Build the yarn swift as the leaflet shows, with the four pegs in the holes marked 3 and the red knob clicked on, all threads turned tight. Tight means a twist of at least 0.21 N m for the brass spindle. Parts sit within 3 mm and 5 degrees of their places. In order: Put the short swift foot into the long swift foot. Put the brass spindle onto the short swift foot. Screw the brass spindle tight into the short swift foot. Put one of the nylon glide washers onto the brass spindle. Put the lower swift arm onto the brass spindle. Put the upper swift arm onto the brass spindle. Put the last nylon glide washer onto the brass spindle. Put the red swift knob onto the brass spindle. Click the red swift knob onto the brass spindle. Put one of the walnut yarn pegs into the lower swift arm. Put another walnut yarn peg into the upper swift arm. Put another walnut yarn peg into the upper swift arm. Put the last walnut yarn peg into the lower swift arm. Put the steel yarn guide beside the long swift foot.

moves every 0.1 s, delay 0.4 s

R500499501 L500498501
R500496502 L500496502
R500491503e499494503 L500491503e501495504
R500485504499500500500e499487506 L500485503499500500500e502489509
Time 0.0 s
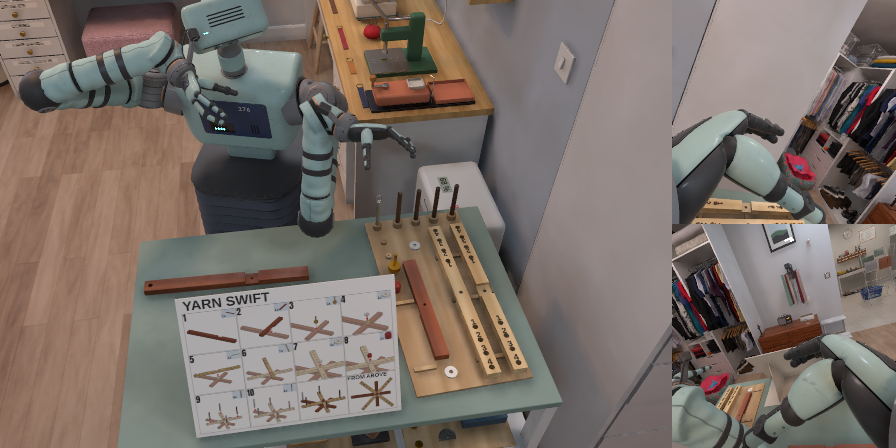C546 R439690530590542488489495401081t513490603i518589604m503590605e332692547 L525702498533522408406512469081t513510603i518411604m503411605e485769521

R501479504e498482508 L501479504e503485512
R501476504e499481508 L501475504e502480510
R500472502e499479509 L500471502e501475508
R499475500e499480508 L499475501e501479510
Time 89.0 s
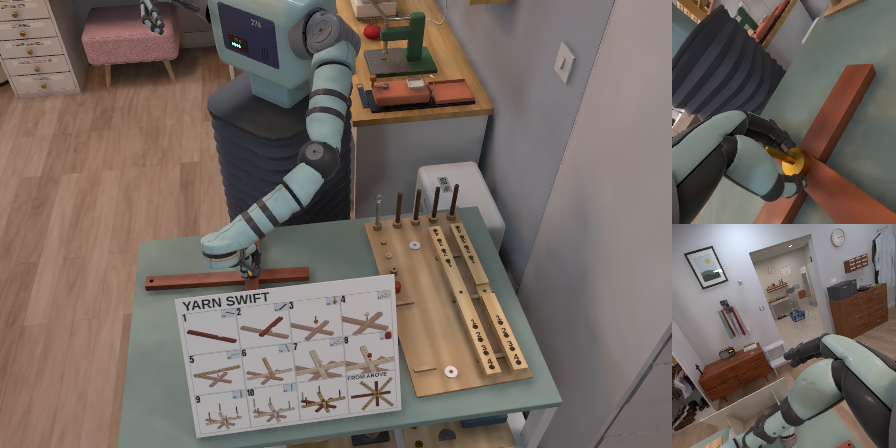C546 R418647543575542448445495417081t513490603i518589604m503590605e336650620 L444787495500600500475500403028t512481604i522440605m505441605e488715513

L500481501
L501472501t500499500m500501500
L501466501
L501468501
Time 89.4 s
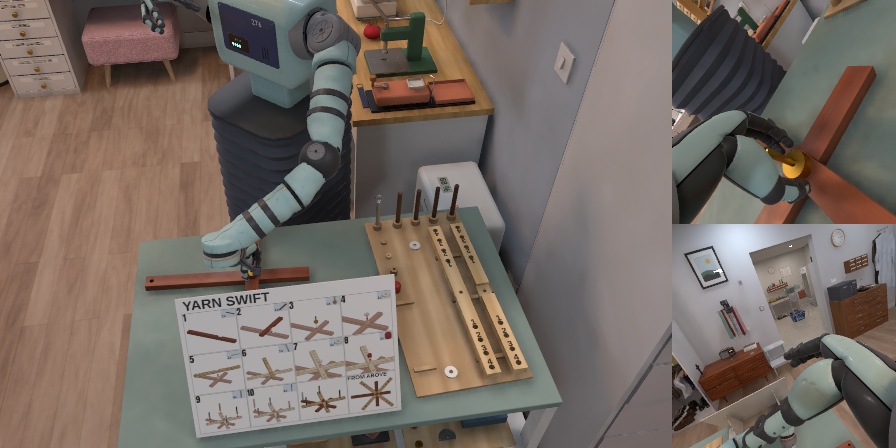C546 R418647543575542448445495417081t513490603i518589604m503590605e336650620 L444786495500600500475500403036t513485604i521436605m505436605e488714513

L500475501
L500486501
L500494501
hold
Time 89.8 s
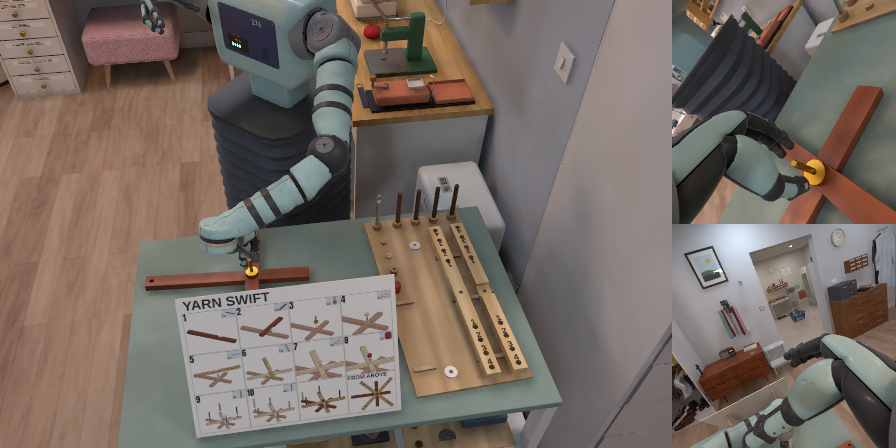C546 R418647543575542448445495417081t513490603i518589604m503590605e336650620 L444774495500600499475499403033t512483605i520438605m505438605e493708510

hold
hold
Lt500503500i499496501m500503498
Lt500511501i497487501m499515489
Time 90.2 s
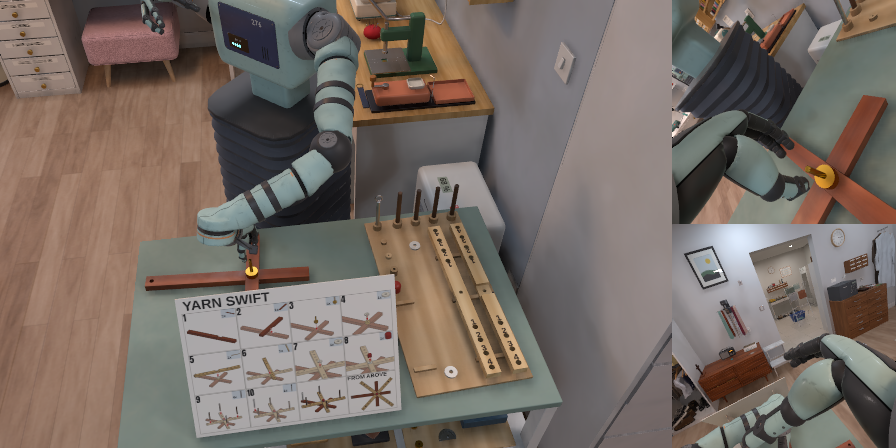C546 R418647543575542448445495417081t513490603i518589604m503590605e336650620 L444769495500600500475500403033t512484605i520438605m505438605e495705509

Lt500520500i497478500m499523474
Lt500523499i495480499m500521466
Li495487498m501511471
Lt501510498i496493498
Lm500502493
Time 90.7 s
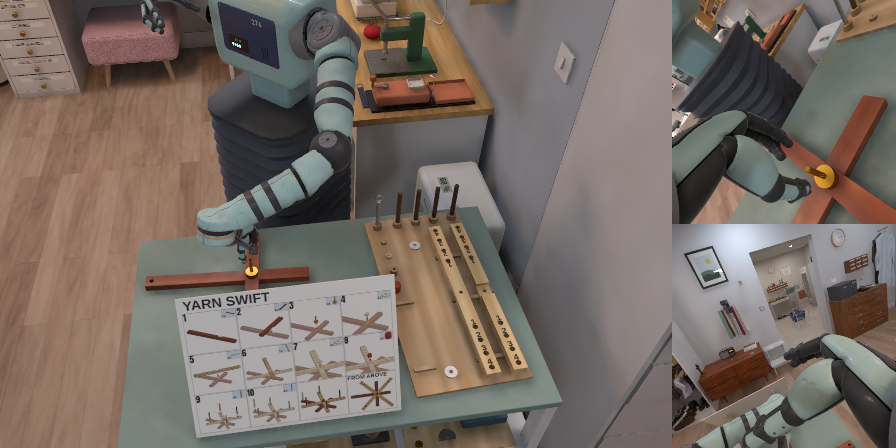C546 R418647543575542448445495417081t513490603i518589604m503590605e336650620 L444769495500600500475500403038t512489605i519430607m505448599e495705509

Li499498499m500500496
L502498502t500494501i500503501
L509496504t500490499i500508500m500499498
L519495506t500489495i500512493
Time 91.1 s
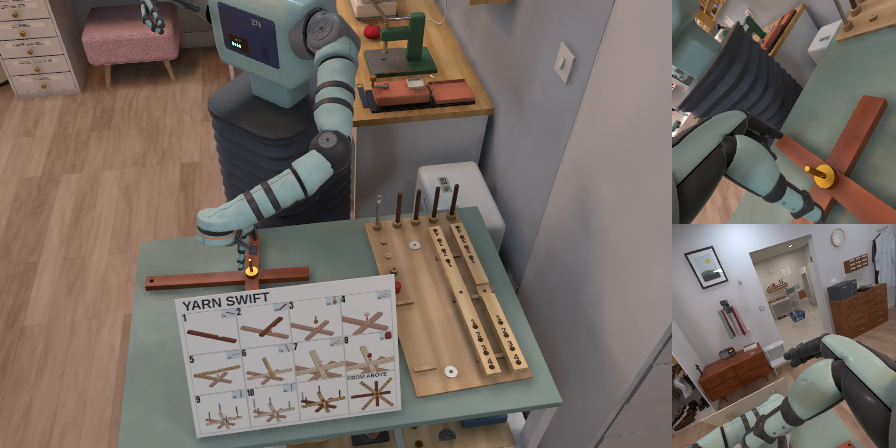C546 R418647543575542448445495417081t513490603i518589604m503590605e336650620 L444769495500600500475500403059t513509604i514413605m505464566e495705509

L532496510t500488488i500511489
L542499513t500489488i500510487
L547502514t500488491i500509492
L549503514t499498499i499501500m500500499
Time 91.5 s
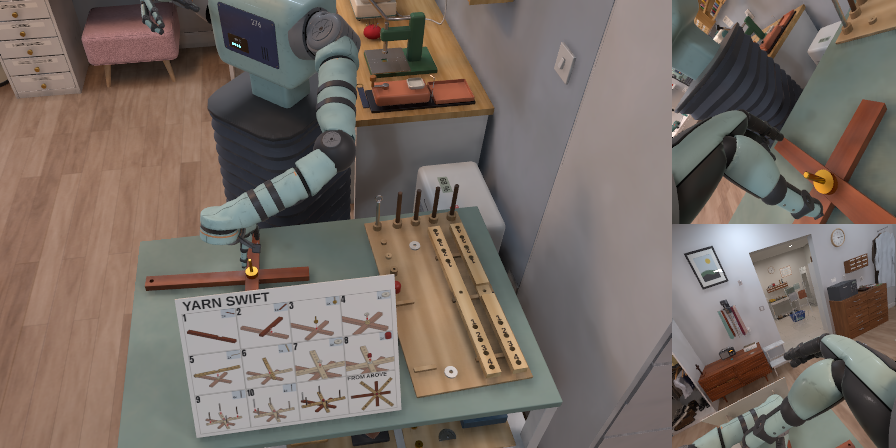C546 R418647543575542448445495417081t513490603i518589604m503590605e336650620 L447769496500600500475500403049t513503604i513418605m505463563e497704509

L550504514t500496499i500503500m500500498
L550504514t500500499i500502499m501500500
L550504514t500498498i500502497m500500501
L550504514501499500500t500498498i500501498m500500501
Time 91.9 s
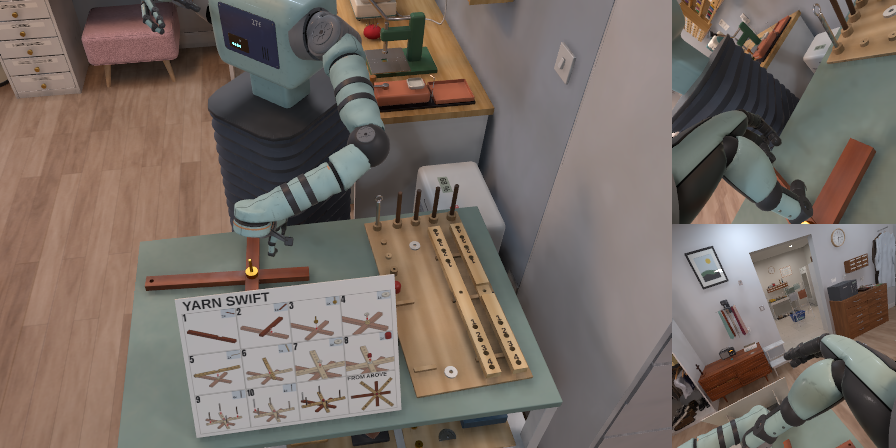C546 R418647543575542448445495417081t513490603i518589604m503590605e336650620 L465769501500600499475499403028t513489592i513433592m505463563e515702510

L550506513501495500500t500498499i501503499
L550507512501490500500t500495499i501507499m500500498
L550507511500489499500t500499500i500501500m500500499
L550508511500489499500t500496499i500504499m500500499
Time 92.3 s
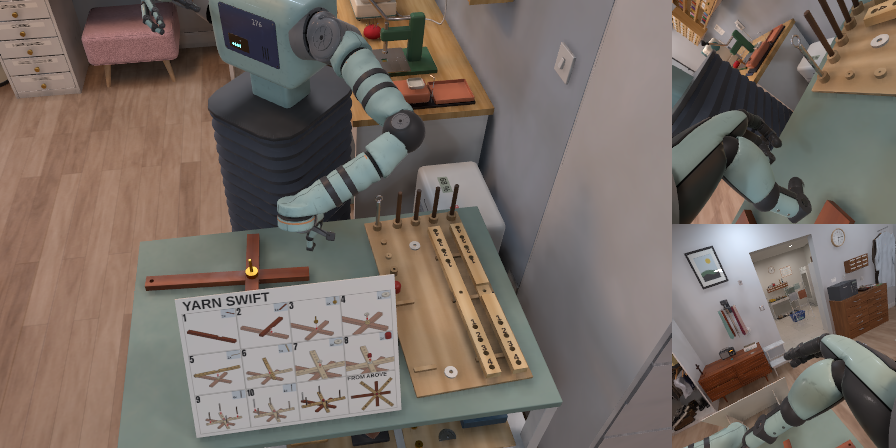C546 R418647543575542448445495417081t513490603i518589604m503590605e336650620 L487771507500600499476499403026t513487591i513434592m505463562e533698517

L549508512500488500500t500501501i499497501m500500501
L548508512500488500500
L549509512500489500500t500502501
L549510512500490500500i500499500
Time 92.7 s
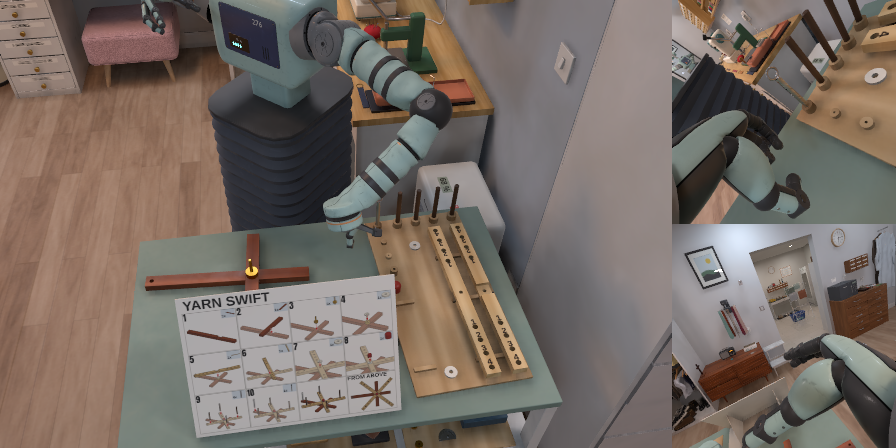C546 R418647543575542448445495417081t513490603i518589604m503590605e336650620 L509775512500600500489500401021t513484590i514438591m505463561e548691525

L546510511500492500500
L540510510500495500500
L529509508
L519508506
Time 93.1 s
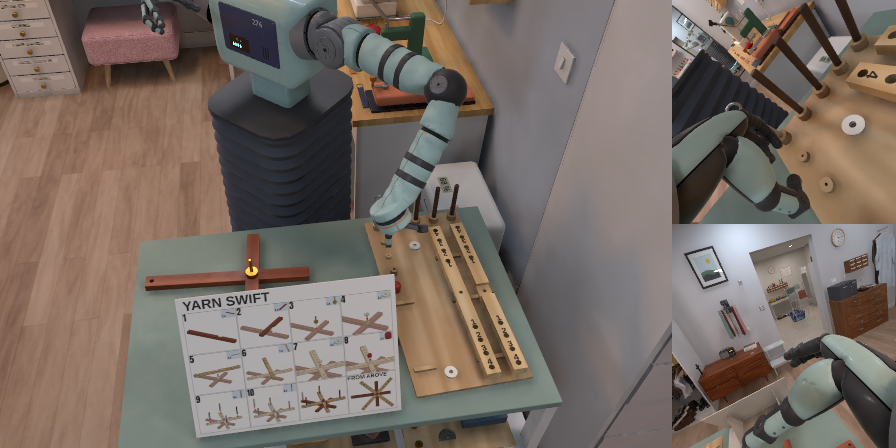C546 R418647543575542448445495417081t513490603i518589604m503590605e336650621 L531780517499600500507500400023t513485591i513436592m505463562e555683533

L509504504
L502500502499500499500
hold
hold
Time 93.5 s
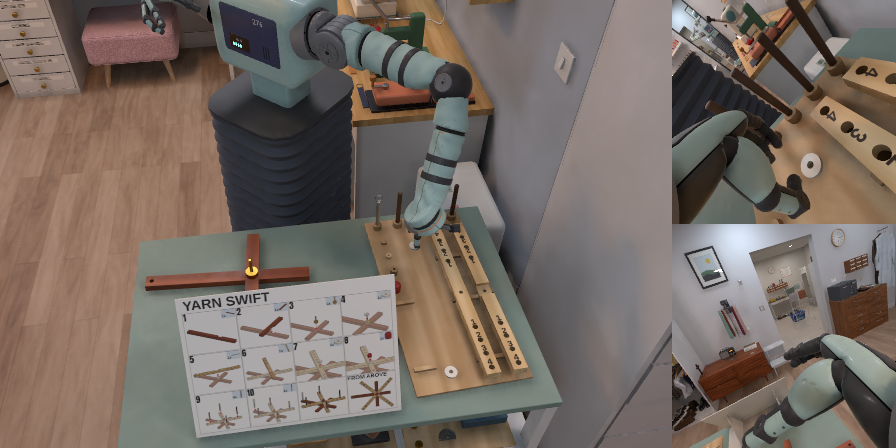C546 R418647543575542448445495417081t513490603i518589604m503590605e336650621 L547785520499600500514501401023t513485591i513436592m505463562e558682536

L499505501
L499512500e498513498
L499514501e497514497
L499514501500500499500t501497500i500503500
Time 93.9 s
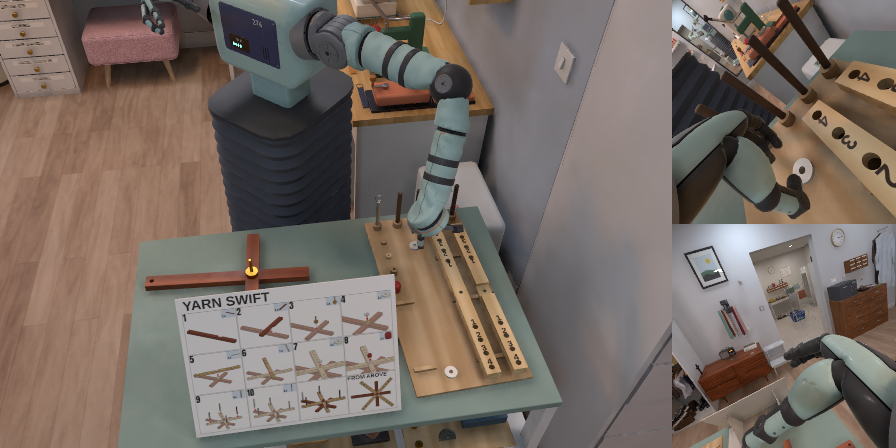C546 R418647543575542448445495417081t513490603i518589604m503590605e336650621 L548786520500600500514500401023t513485591i513436592m505463562e559683537

L499511501t501495500i501505500
L499506501
L499502501i501505500
Li500505500
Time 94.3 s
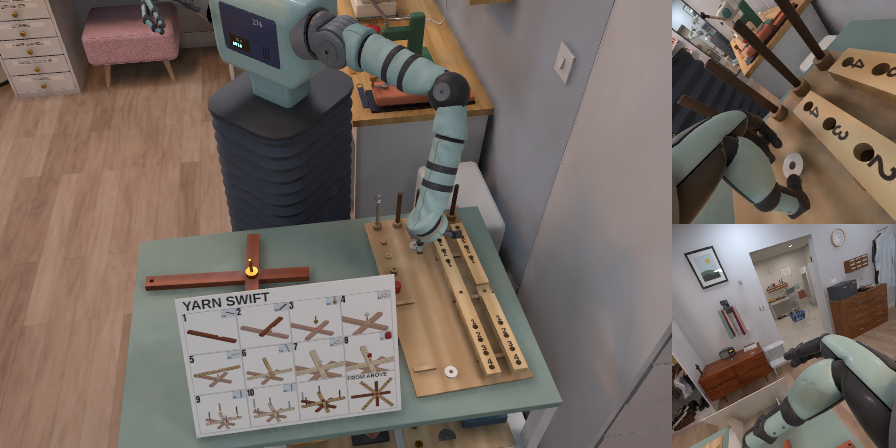C546 R418647543575542448445495417081t513490603i518589604m503590605e336650620 L548791520500600500514500401023t513485591i513436592m505463562e558687536

L500499502t500498499
Lt500500499i500501500
Li500501499
Lt500497499i501503499m500500497
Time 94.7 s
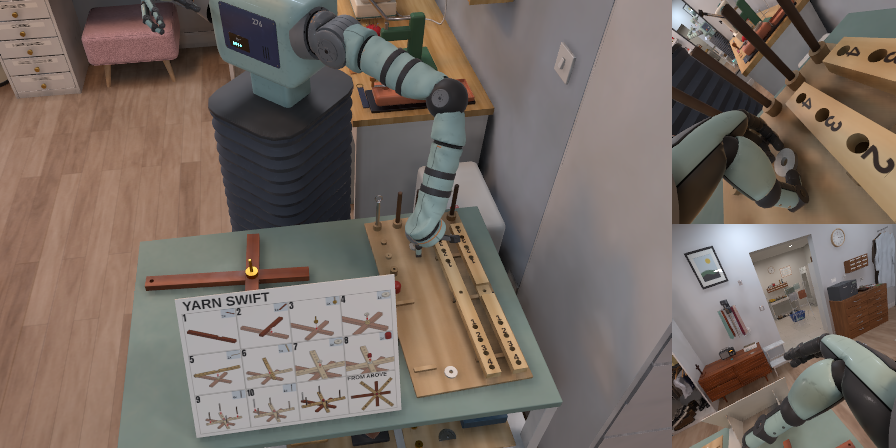C546 R418647543575542448445495417081t513490603i518589604m503590605e336650621 L547794520500600500514500401015t514480591i514441591m505463562e558691536

Lt500495498i501505498
L500498501t500496499
L500496501t501494498i501506498m500500497
L500493501
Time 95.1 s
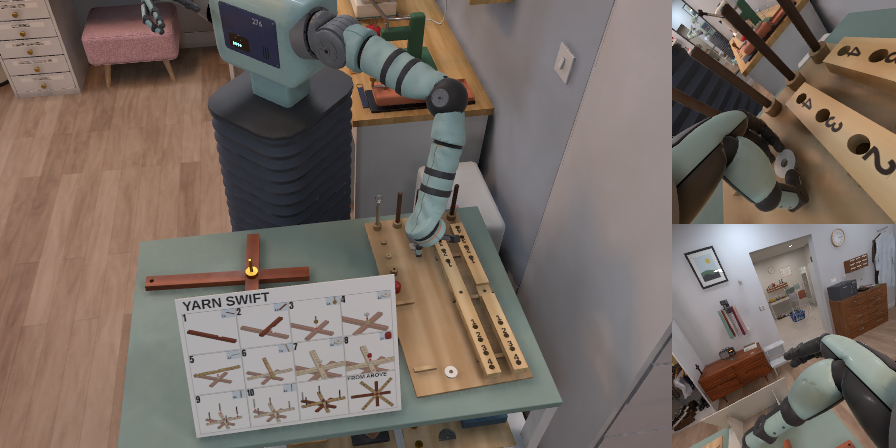C546 R418647543575542448445495417081t513490603i518589604m503590605e336650620 L547795520500600500514500401015t514480590i514443591m505463562e558691536

L499489501i501507498m500500497
L499486501m500500497
L500484501
L500485502
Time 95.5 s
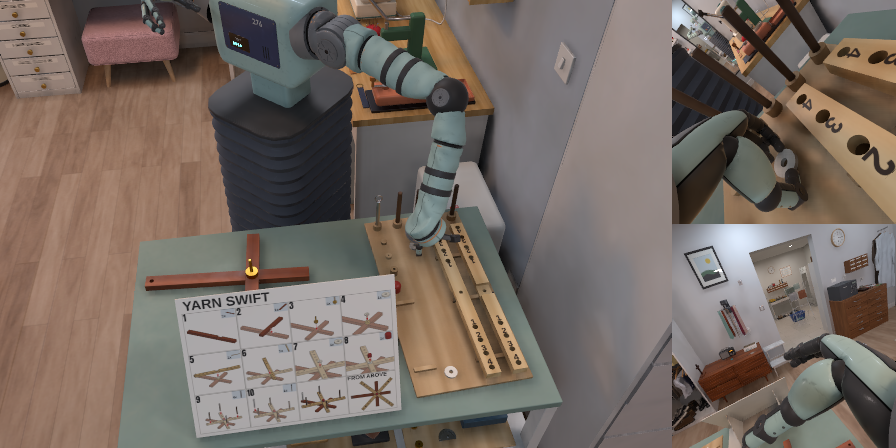C546 R418647543575542448445495417081t513490603i518589604m503590605e336650621 L548794520500600500514500401013t514479590i515443591m505463558e558691536

L500491502t500495498m500500498
hold
L500498501
hold
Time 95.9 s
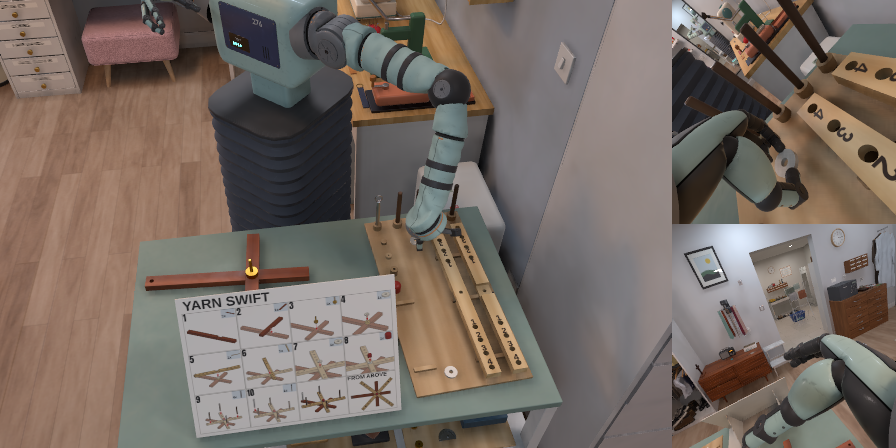C546 R418647543575542448445495417081t513490603i518589604m503590605e336650621 L547788520501600500514500401013t515479591i515443591m505463555e558686536

L498497501
L492492500i501506498m500499499
L484485499t499496498
L472481498
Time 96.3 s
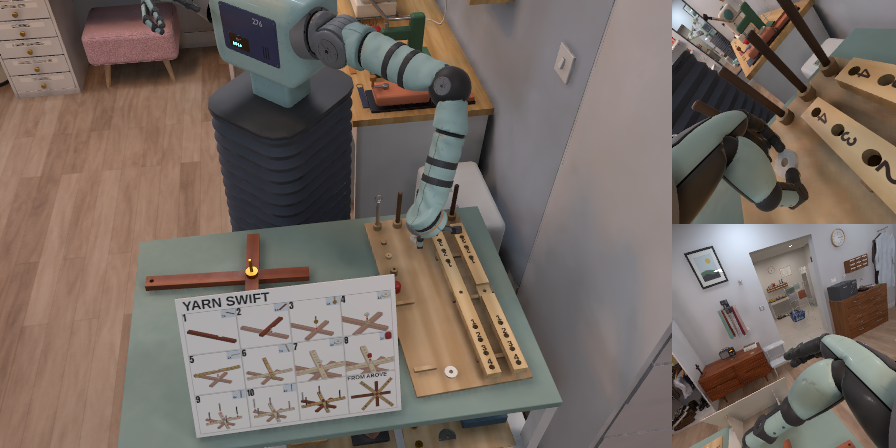C546 R418647543575542448445495417081t513490603i518589604m503590605e336650621 L547787520500600500514500401013t515479591i515444591m505463553e558684536

L461480497
L455480497
L452480497501499501500t500497499i500505498
L451480498501497500500
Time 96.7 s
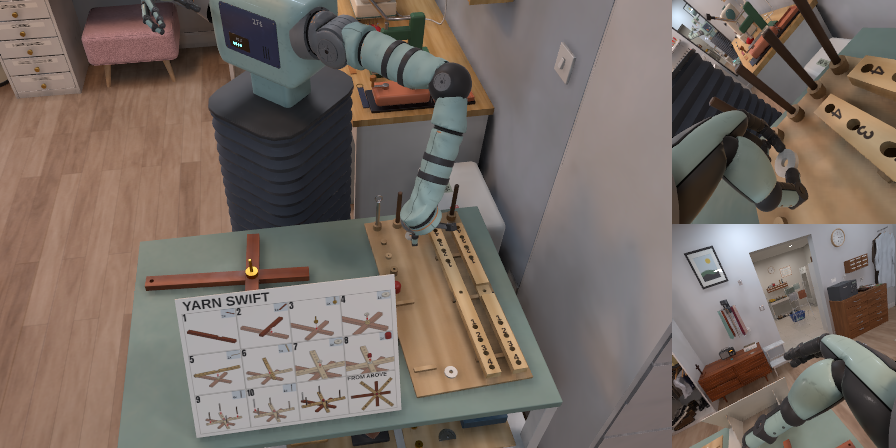C546 R418647543575542448445495417081t513490603i518589604m503590605e336650621 L542783520501600500514500401014t514479591i515443592m505462553e558681536

L452479499501495500500
L453477502501491499500
L453476505502487498500
L455474510503485498500m500500501
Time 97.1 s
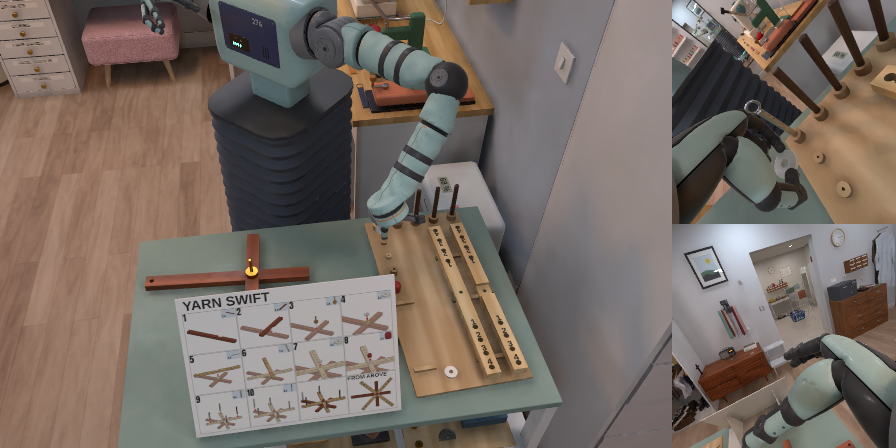C546 R418647543575542448445495417081t513490603i518589604m503590605e336650621 L522775518501600500515500401014t514479591i515444592m505462553e556679533

L457473515503484498500
L459473521502484498500
L462473524502484498500
L465475525503485498500
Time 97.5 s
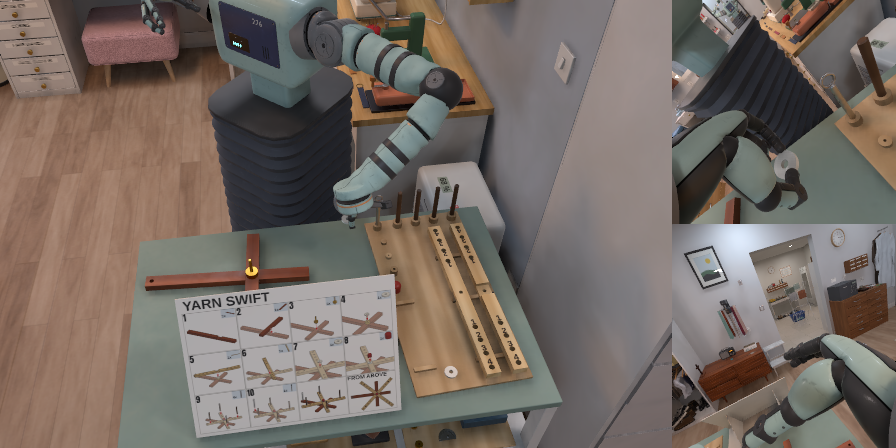C546 R418647543575542448445495417081t513490603i518589604m503590605e336650620 L502765518504600503529501404014t514479591i514444591m505462553e552681529

L469479524503487499500
L476487519502490499500
L483494514501494500500
L491498508501497500500
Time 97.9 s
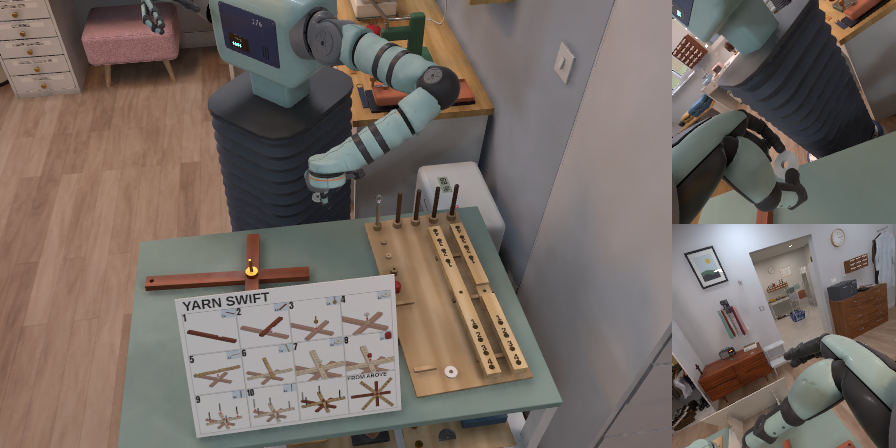C546 R418647543575542448445495417081t513490603i518589604m503590605e336650620 L484754527507600507551502414014t514479591i514444591m505462553e550679528

hold
hold
L500499502500500501500
hold
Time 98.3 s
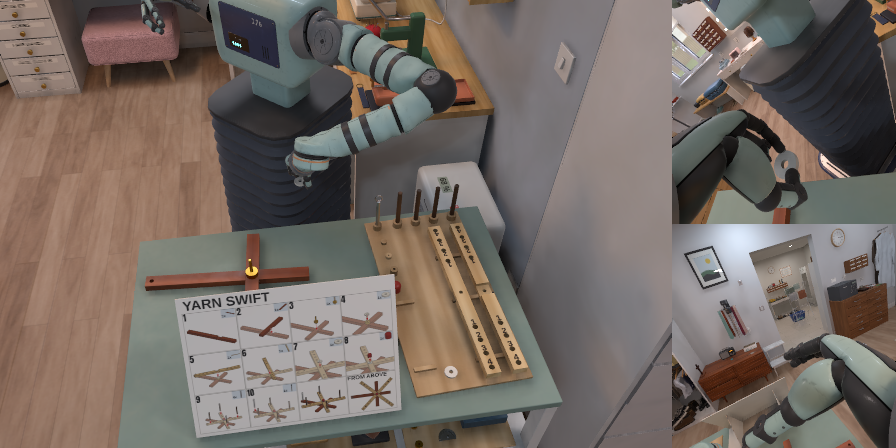C546 R418647543575542448445495417081t513490603i518589604m503590605e336650620 L475749534508599510561503421014t514479591i514444591m505462553e549679526

L500498501
L500499501
R499504501e499506499 L500503501e499505499
R499511501e499514497 L500511501e499513499
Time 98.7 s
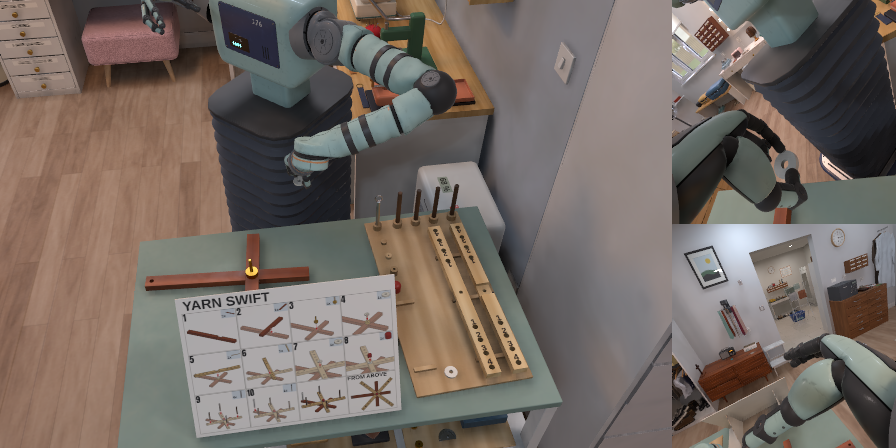C546 R418647543575542448445495417081t513490603i518589604m503590605e336650620 L475749535507599511562504421014t514479591i514444591m505462553e549680526

R499519501e498521496 L499518501e500522499
R499524501e497524495 L499523501500500499500e500527498
R499522501e497522495 L500522501e499524498
R500517501500500500500e498518496 L500517502e500519499
R500516502e498518496 L500516502e500518499
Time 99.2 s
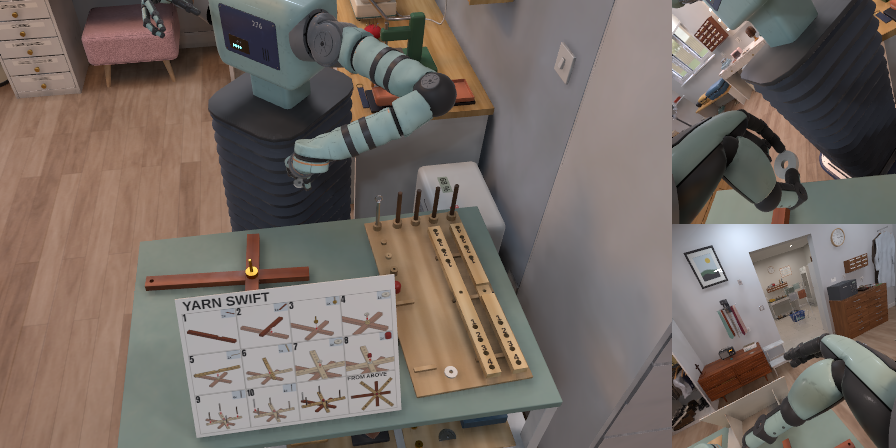C546 R418650543575542448445495417081t513490603i518589604m503590605e336653620 L475752535507599511562504421014t514479591i514444591m505462553e549682526

R500518503e497520495 L500518502e500520498
R500515503e498517496 L500515501e499516498
R500516502e498518495 L500517501e499516498
R501517502e498519495 L500517502e499517498
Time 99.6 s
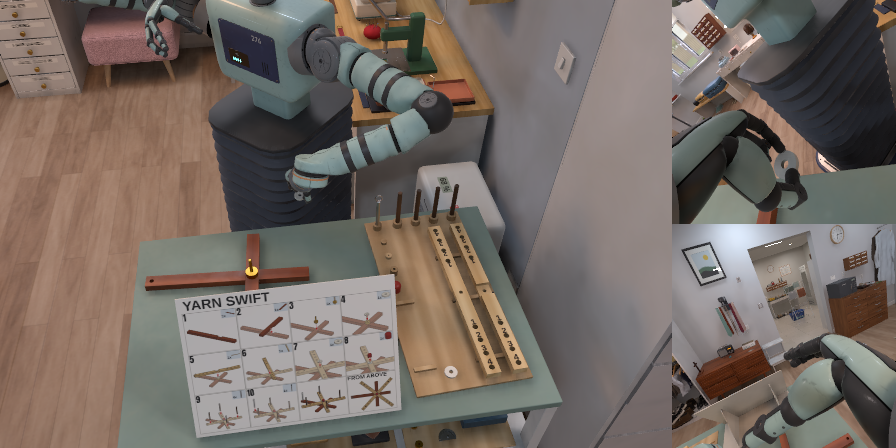C546 R418660542575542448445496417081t513490603i518589604m503590605e335662618 L475762534508599511562503421014t514479591i514444591m505462553e549693525

R501511503e499515495 L499511502e500511499
R501503504 L500503501e501504500
L500498502500500501500e501502501
hold
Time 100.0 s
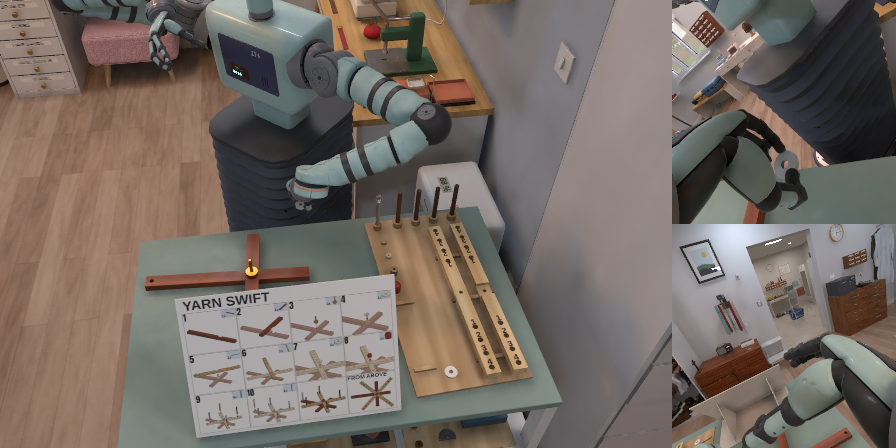C546 R418668543574542448444496417081t513490603i518589604m503590605e334670616 L475771534508599511562503421014t514479591i514444591m505462553e548700524

hold
hold
L494493494
L488487486500499499500
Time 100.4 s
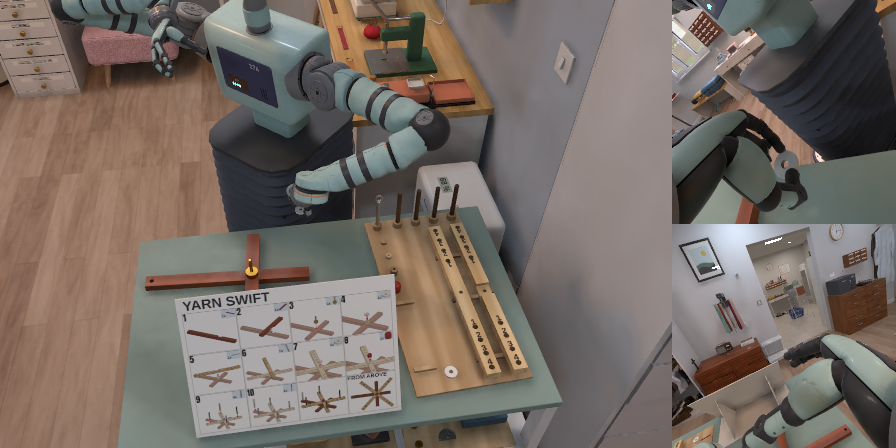C546 R418671543574542448444496417081t513490603i518589604m503590605e334674615 L474773534508599511562504421014t514479591i514444591m505462553e548702525

L480486477500494498500
L473486469501488498500
L469489464502484497500
L468493461502483497500
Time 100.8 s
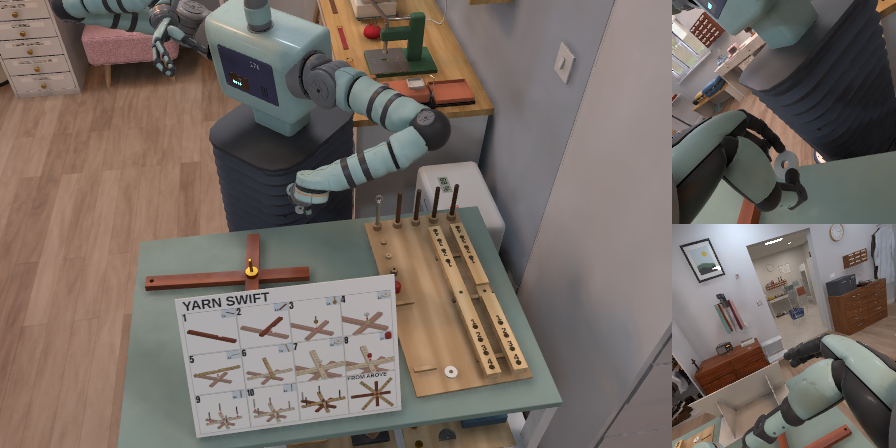C546 R418671544574542448444496417081t513490603i518589604m503590605e334674615 L474772534507599511562504421014t514479591i514444591m505462553e548703524

L468499459502484497500
L469505459501484497500
L472511463501484497500
L476515468501485498500
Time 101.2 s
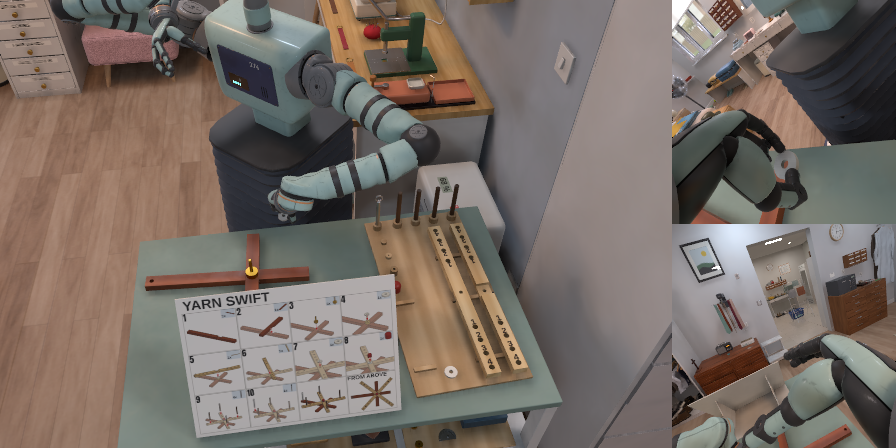C546 R418671543574542448444496417081t513490603i518589604m503590605e334674615 L463767520509599514573503432014t514479591i514444591m505462553e542710518

L483517478500488498500
L491516488499492498500
L497509496
hold
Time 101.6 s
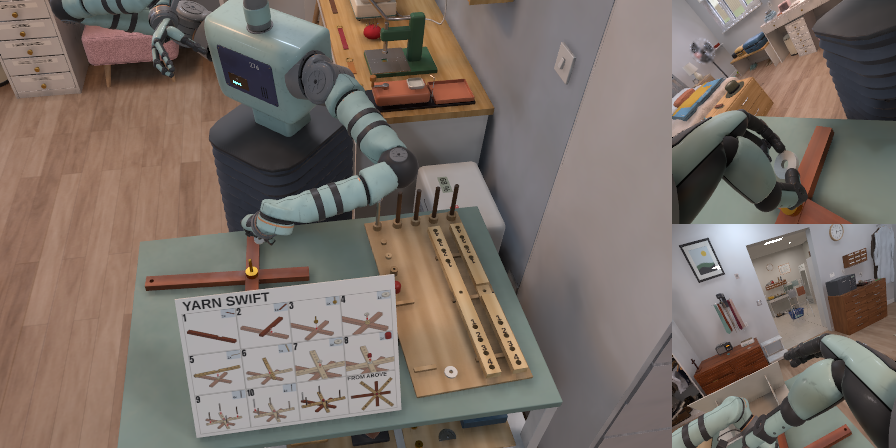C546 R418671543574542448444496417081t513490603i518589604m503590605e334674615 L450769502510597520587501451014t514479591i514444591m505462553e530719511

hold
hold
hold
L500499501500499501500
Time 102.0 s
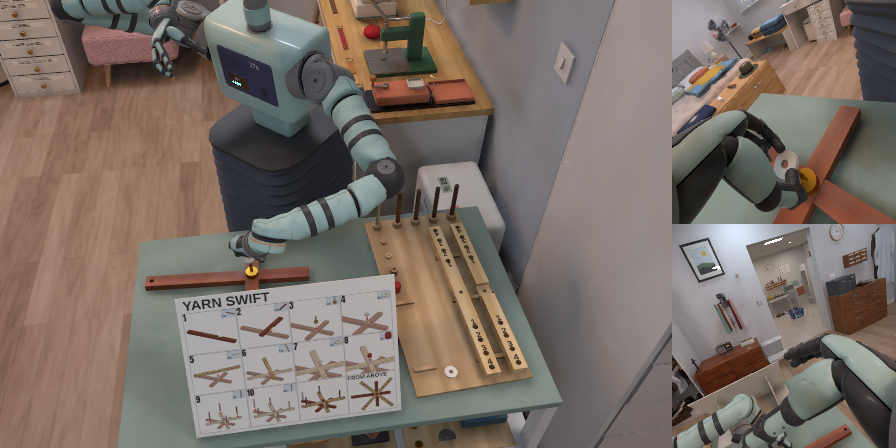C546 R418671543574542448444496417081t513490603i518589604m503590605e334674615 L445776496510597523592499462014t514479591i514444591m505462553e524724509

L500499502
L500500503
hold
L500500502
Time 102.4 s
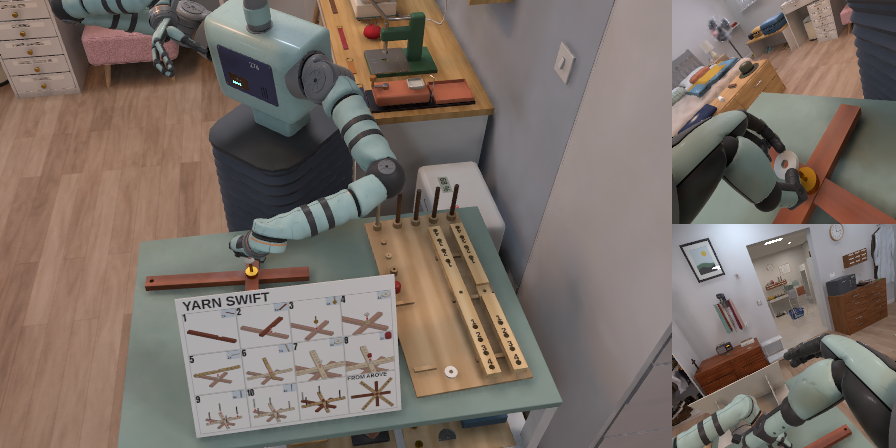C546 R418671543575542448444496417081t513490603i518589604m503590605e334674615 L445776496510597522593499462014t514479591i514444591m505462553e525724509

L500501502
L499502501
L499503501
L500503501
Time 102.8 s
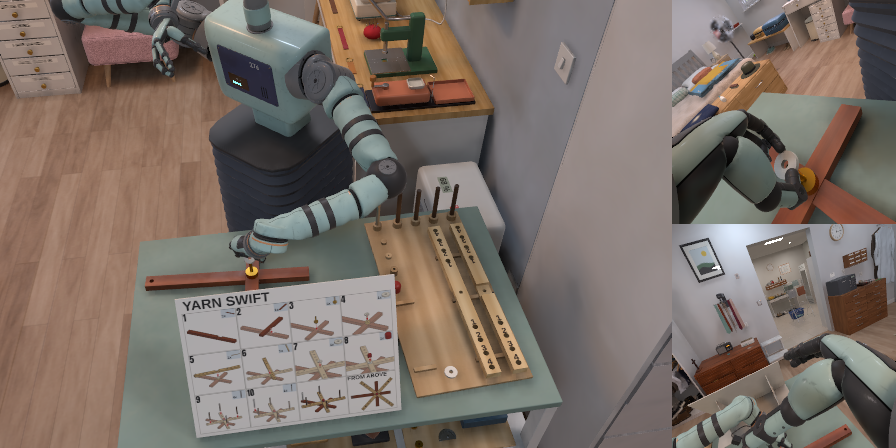C546 R418671543575542448444496417081t513490603i518589604m503590605e334674615 L445776496509597522593500463014t514479591i514444591m505462553e525725510

L500504502
L500504502
L500504501
L500504501
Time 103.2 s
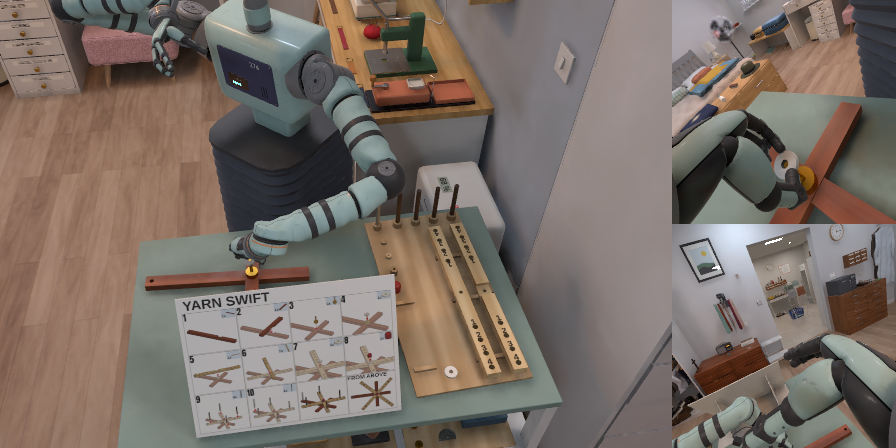C546 R418671543575542448444496417081t513490603i518589604m503590605e334674615 L445778496509597522593500463014t514479591i514444591m505462553e525725510

L500504501
L500504501
L500504501
L500504501
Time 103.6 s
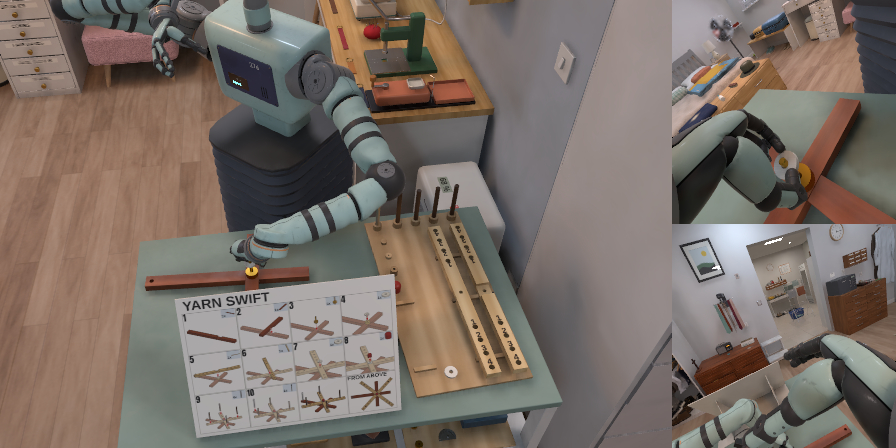C546 R418671543575542448444496417081t513490603i518589604m503590605e334674615 L445780496509597522593500463014t514479591i514444591m505462553e525727510

L500504501
L500504501
L500504501
L500504501
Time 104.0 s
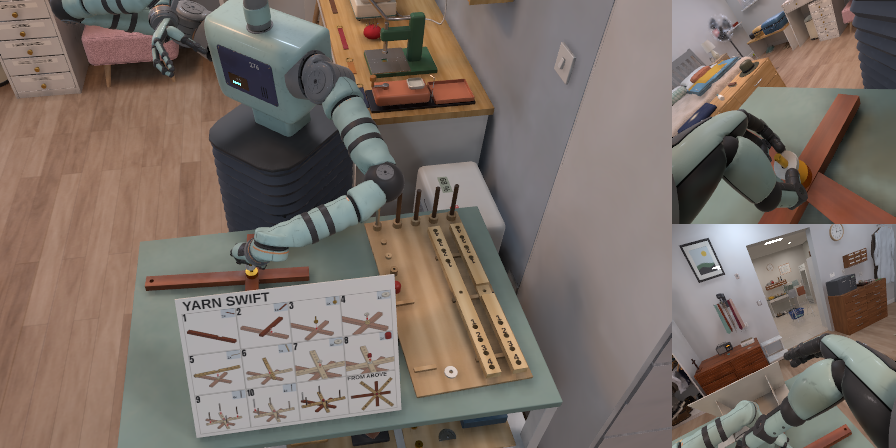C546 R418671543575542448444496417081t513490603i518589604m503590605e334674615 L445783496509597522593500463014t514479591i514444591m505462553e524728510

L500504501
L500504501
L500503501
L500501501
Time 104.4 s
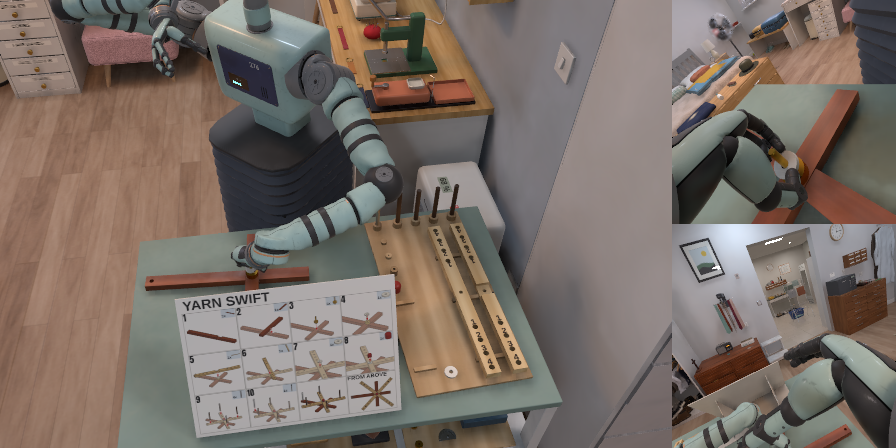C546 R418671543575542448444496417081t513490603i518589604m503590605e334674615 L445785496509597522593500463014t514479591i514444591m505462553e524730510

hold
hold
Lt500498499i500502499
Lt500500501i500501500
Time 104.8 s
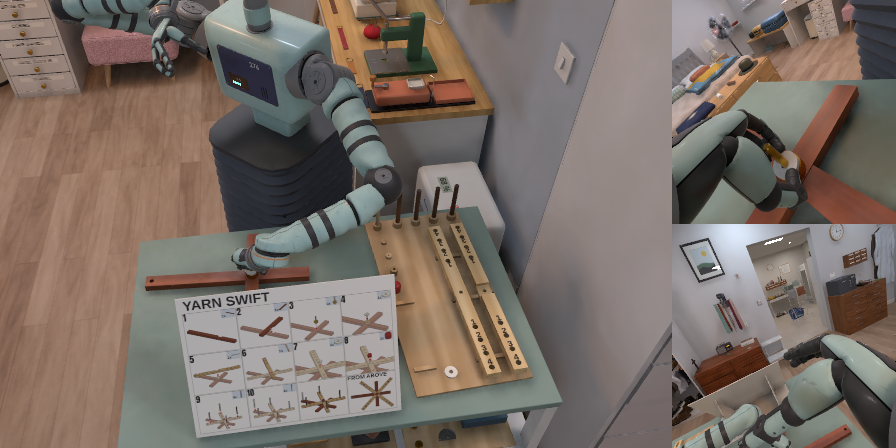C546 R418671543575542448444496417081t513490603i518589604m503590605e334674615 L445787496509597522593500463014t514479591i514444591m505462553e523731511

Lt500501500i500499500
Lt500502500i500498500
Lt500503500i500497500
Lt499504500i499496500m500500501
Lt499504500i499495500m500501504
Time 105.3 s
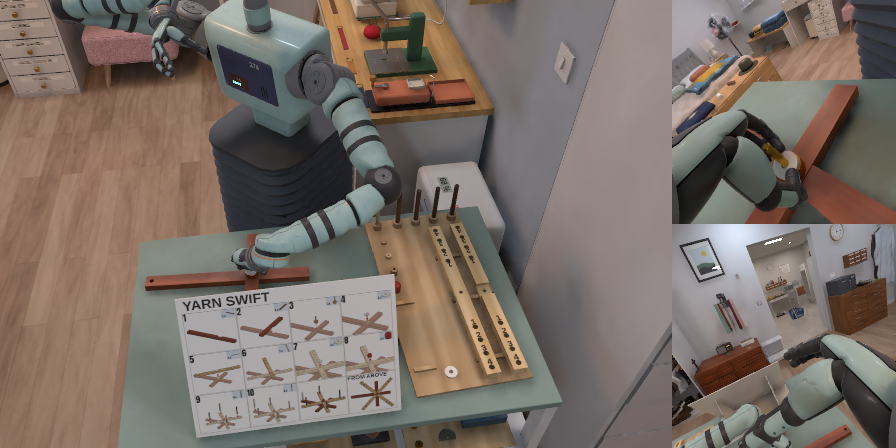C546 R418671543575542448444496417081t513490603i518589604m503590605e334674615 L445788496509597522593500463014t514479591i514444591m505462553e523731511

Lm500501506
Lm500501506
Lm500500505
L500495502
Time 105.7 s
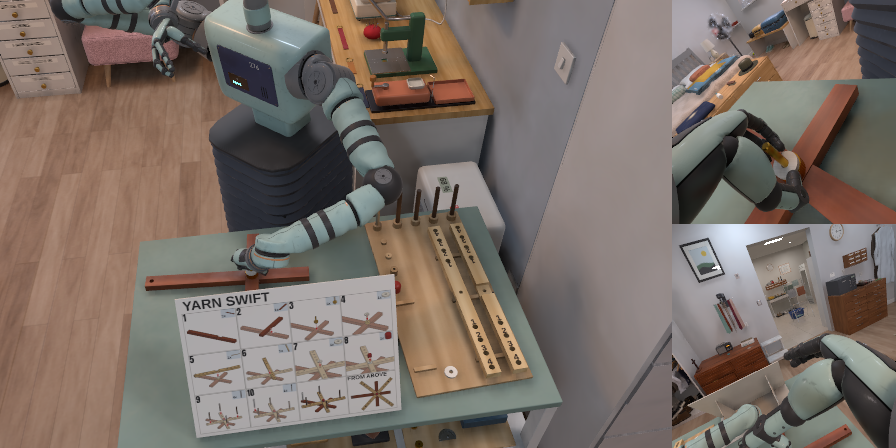C546 R418671543575542448444496417081t513490603i518589604m503590605e334674615 L445788496509597522593500463018t514482591i514441592m505462554e523731511

L500487502m500500502
L500479501
L500473501
L500472501
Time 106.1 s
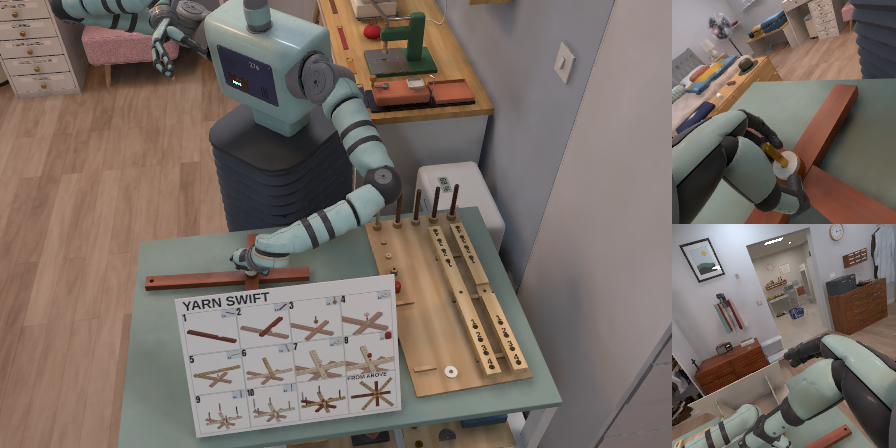C546 R418671543575542448444496417081t513490603i518589604m503590605e334674615 L445788496509597522593500463022t513485591i513437592m505463560e523731511

L500475501
L500482502
L500491502
hold
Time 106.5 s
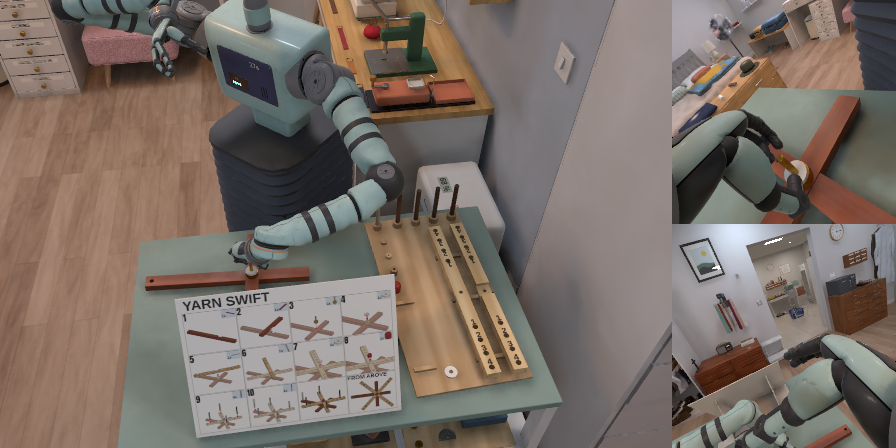C546 R418671543575542448444496417081t513490603i518589604m503590605e334674615 L445780496509597522593500463022t513485591i513437592m505463562e525727510

hold
hold
R500498502 L500498501t501501503i500497505m500500504
Lt501508509i501489511m499496519
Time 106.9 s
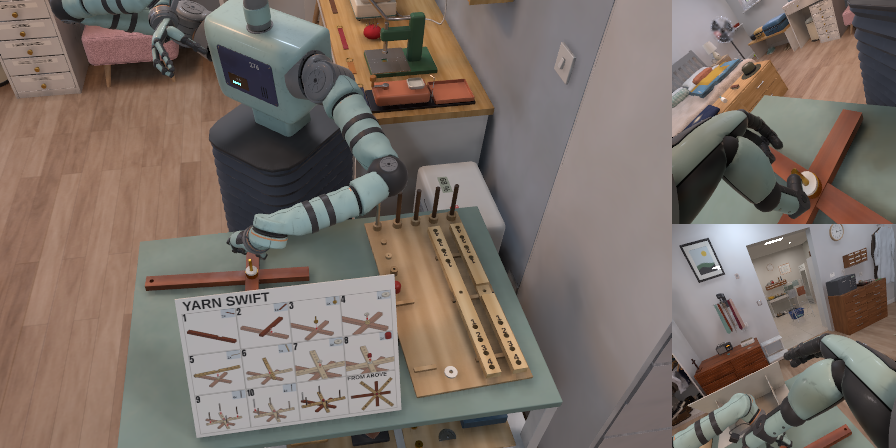C546 R418671543575542448444496417081t513490603i518589604m503590605e334674615 L445773496509597522593500463022t513485591i513437592m505463562e526723509

Lt501517513i503480513m499476537
Lt501522509i504479507m500456537
Lt500518504i505488502m501455524
Lt499510500i504495500m501466508
Lt498505499i503497500m501483501
hold
